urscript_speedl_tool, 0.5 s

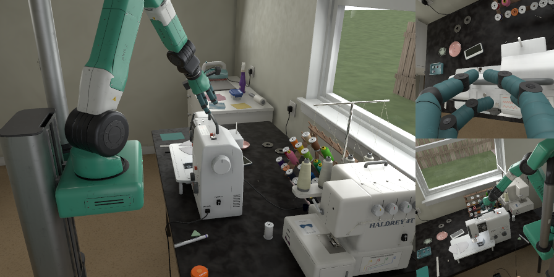R 11 391 1261, 38 80 47, 18 43 -88, 5, tips 18 -15 147, 18 6 145, -18 44 146, -18 4 137. Camera 795, 0 40 92, 100 0 0

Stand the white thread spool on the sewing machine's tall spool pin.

speedl(in_tool([0.167, 0.211, 0.031, -0.10, 0.00, 0.16]), a=5)
rq_move(245)
set_thumb([0.000, 0.000, 0.000])
set_index([0.000, 0.000, 0.000])
set_middle([0.000, 0.000, 0.000])
set_ring([0.000, 0.000, 0.000])
